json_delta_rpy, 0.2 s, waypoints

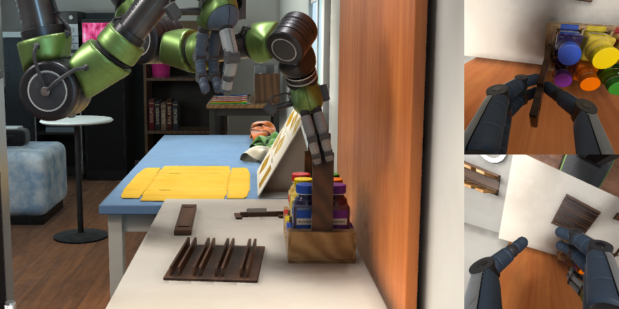R 427 -313 357, 0 1 -100, -43 90 0, 41, tips 0 -30 145, 12 28 147, -12 29 146. L 615 -96 206, 26 -15 -96, 5 99 -14, 1, tips 0 9 144, 12 -10 146, -12 -9 146. Base. Camera 475 -1487 425, -2 99 -15, 100 2 0

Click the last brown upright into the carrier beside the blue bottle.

{"right": {"position": {"x": -0.1, "y": -0.1, "z": 0.0}, "grip": 0.33, "thumb": {"thumb_x": 0.0, "thumb_y": 0.3, "thumb_z": 0.0}, "index": {"index_x": 0.0, "index_y": -0.5, "index_z": -0.1}, "middle": {"middle_x": 0.0, "middle_y": -0.1, "middle_z": 0.0}}, "left": {"position": {"x": 0.2, "y": 0.3, "z": -6.9}, "grip": 0.00, "thumb": {"thumb_x": 0.0, "thumb_y": -24.3, "thumb_z": -13.2}, "index": {"index_x": 0.0, "index_y": 23.8, "index_z": -12.9}, "middle": {"middle_x": 0.0, "middle_y": 24.7, "middle_z": -13.9}}, "base": {"forward": 0.1, "left": -0.2, "turn_left": 0.0}}
